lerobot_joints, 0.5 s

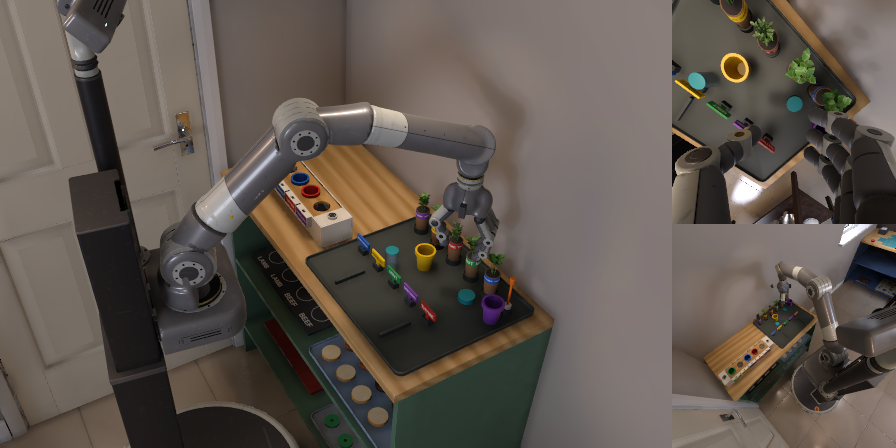R joints 9 36 3 73 -26 83 10, 700 -90 188, 1 -1 -100, 76 -65 1, 61, tips 0 -43 176, 30 40 178, 0 41 178, -30 41 178. Torso joints 742. Base. Camera -47 -1231 1309, 27 73 -62, 94 -35 0
{"j1.pos": 9.4, "j2.pos": 36.1, "j3.pos": 2.5, "j4.pos": 73.2, "j5.pos": -26.0, "j6.pos": 83.3, "j7.pos": 10.1, "grip.pos": 40, "thumb_x.pos": 0.0, "thumb_y.pos": -42.9, "thumb_z.pos": 175.6, "index_x.pos": 30.3, "index_y.pos": 40.5, "index_z.pos": 177.9, "middle_x.pos": 0.0, "middle_y.pos": 41.2, "middle_z.pos": 178.5, "ring_x.pos": -30.3, "ring_y.pos": 40.9, "ring_z.pos": 178.4, "t1.pos": 742.0, "forward.pos": 0.0, "left.pos": 0.0, "turn_left.pos": 0.0}

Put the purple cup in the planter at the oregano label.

{"j1.pos": 14.2, "j2.pos": 47.1, "j3.pos": -0.9, "j4.pos": 56.5, "j5.pos": -26.5, "j6.pos": 90.3, "j7.pos": 8.6, "grip.pos": 40, "thumb_x.pos": 0.0, "thumb_y.pos": -43.0, "thumb_z.pos": 175.5, "index_x.pos": 30.3, "index_y.pos": 40.1, "index_z.pos": 178.7, "middle_x.pos": 0.0, "middle_y.pos": 41.7, "middle_z.pos": 178.4, "ring_x.pos": -30.3, "ring_y.pos": 40.8, "ring_z.pos": 178.4, "t1.pos": 742.0, "forward.pos": 0.0, "left.pos": 0.0, "turn_left.pos": 0.0}
